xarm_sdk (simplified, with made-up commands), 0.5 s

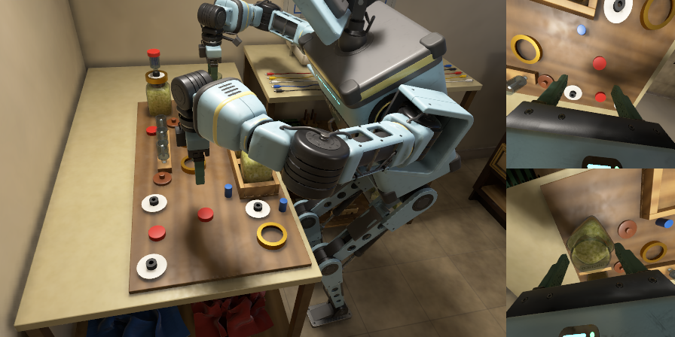R 441 -365 147, 1 0 -100, 1 100 0, 85. L 547 144 160, 0 1 -100, -1 100 1, 81. Base. Camera 595 833 735, -20 -74 -64, -97 22 5
right.set_servo_cartesian([441.3, -364.5, 147.2, 179.8, 0.5, 179.3])
right.set_gripper_position(657)
left.set_servo_cartesian([546.5, 143.9, 160.4, 179.4, -0.1, -179.5])
left.set_gripper_position(629)
base.move(0.0, 0.0, 0.0)

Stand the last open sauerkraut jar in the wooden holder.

right.set_servo_cartesian([441.5, -364.5, 140.8, 179.8, 0.6, 179.3])
right.set_gripper_position(402)
left.set_servo_cartesian([546.4, 143.7, 160.7, 179.4, -0.1, -179.5])
base.move(-0.1, 0.1, 0.0)
